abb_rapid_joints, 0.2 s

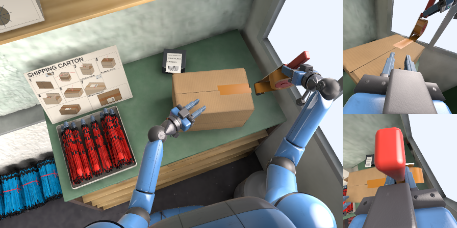R joints 37 33 97 34 -92 -19, 642 -482 364, 74 15 -66, 1 -98 -21, 26. L joints -21 8 96 59 -44 -57, 574 -117 273, 52 -84 -17, -85 -53 0, 30. Torso joints 741. Base. Camera 104 64 1416, 37 -5 -93, -14 -99 0
T_ROB_R: MoveAbsJ [36.9,32.6,96.8,34.1,-91.6,-19.0], vmax, fine, tool0;
T_ROB_R: g_MoveTo 26.2;
T_ROB_L: MoveAbsJ [-21.0,8.0,96.2,59.1,-44.1,-57.4], vmax, fine, tool0;
T_ROB_L: g_MoveTo 29.9;
Set_torso [740.8];
Set_base [0.0,0.0,0.0];

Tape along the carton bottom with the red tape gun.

T_ROB_R: MoveAbsJ [36.8,32.5,96.5,34.1,-91.4,-19.1], vmax, fine, tool0;
T_ROB_R: g_MoveTo 0.0;
T_ROB_L: MoveAbsJ [-21.9,8.3,95.9,58.3,-43.3,-56.6], vmax, fine, tool0;
Set_base [-0.1,0.1,0.0];
